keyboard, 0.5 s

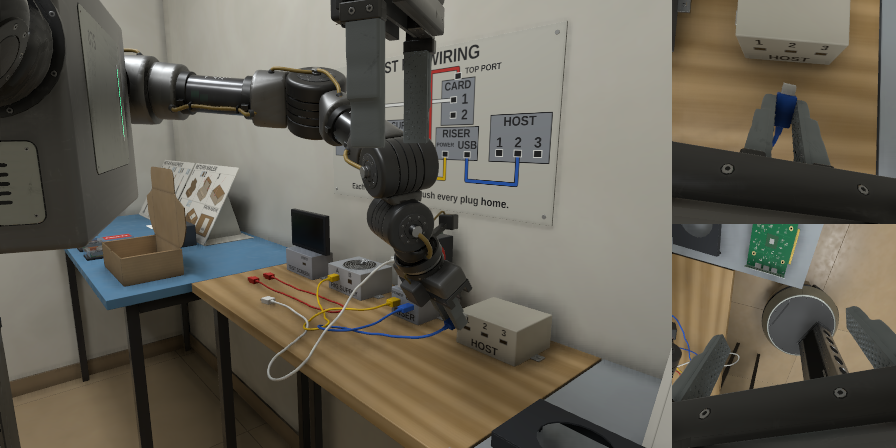R 45 -3 345, 0 100 0, -41 0 -91, 110. L 183 290 685, 46 83 32, 49 6 -87, 17. Camera 375, 0 19 98, 100 2 0

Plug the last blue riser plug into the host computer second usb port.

L> d21 f39 w10 k1 q5 l3 x17
